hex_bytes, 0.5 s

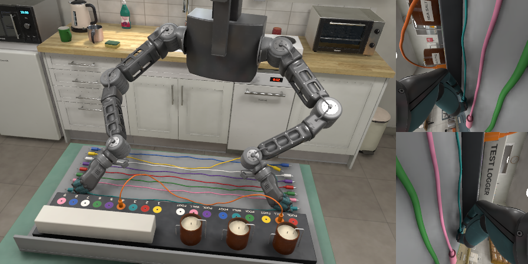R -425 877 827, -82 57 0, -1 0 -100, 1, tips 15 36 123, 16 60 124, 6 44 66, -10 41 58. L 357 877 762, 82 56 -10, 12 1 99, 1, tips 15 -35 123, 16 -59 124, 7 -44 66, -10 -41 58. Base. Camera 899, 2 59 81, 100 -3 0

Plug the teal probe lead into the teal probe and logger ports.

70682B664819884888FFF7FF7F680280180580580180E7D97FF81A7E06E87EC68F7E5895798FFF7FB82080C7F87E88128017F27E47FF7E67E0800800800
